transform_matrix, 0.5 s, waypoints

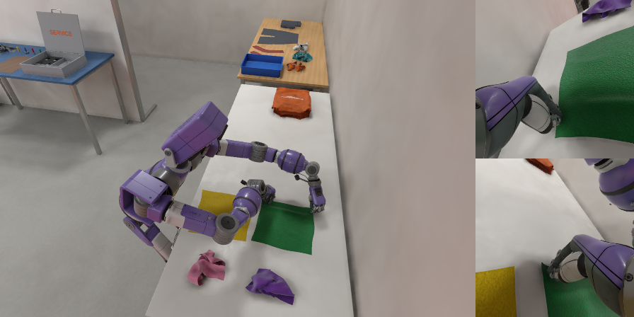R 412 264 821, -1 0 -100, 37 93 0, 0, tips 15 51 123, 23 56 126, 4 49 125, -13 53 123. L 658 306 820, 0 0 -100, -66 75 0, 0, tips 15 -43 122, 21 -51 125, 4 -47 123, -13 -52 122. Base. Camera 659 -687 1956, -30 69 -66, 91 41 2
right matrix: -0.929 0.369 -0.006 0.412 0.369 0.929 0.005 0.264 0.007 0.002 -1.000 0.821; gripper: 0.000; thumb: 0.015 0.051 0.123; index: 0.023 0.056 0.126; middle: 0.004 0.049 0.125; ring: -0.013 0.053 0.123
left matrix: -0.747 -0.665 -0.002 0.658 -0.665 0.747 0.000 0.306 0.002 0.001 -1.000 0.820; gripper: 0.000; thumb: 0.015 -0.043 0.122; index: 0.021 -0.051 0.125; middle: 0.004 -0.047 0.123; ring: -0.013 -0.052 0.122
base: 0.000 0.000 0.000

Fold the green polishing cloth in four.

right matrix: -0.929 0.370 -0.005 0.415 0.370 0.929 0.005 0.269 0.007 0.003 -1.000 0.829; gripper: 0.035; thumb: 0.015 0.022 0.125; index: 0.021 0.072 0.126; middle: 0.004 0.071 0.126; ring: -0.012 0.073 0.121
left matrix: -0.747 -0.665 -0.002 0.655 -0.665 0.747 -0.001 0.308 0.002 0.000 -1.000 0.828; gripper: 0.036; thumb: 0.015 -0.021 0.124; index: 0.021 -0.072 0.125; middle: 0.004 -0.073 0.125; ring: -0.012 -0.073 0.121
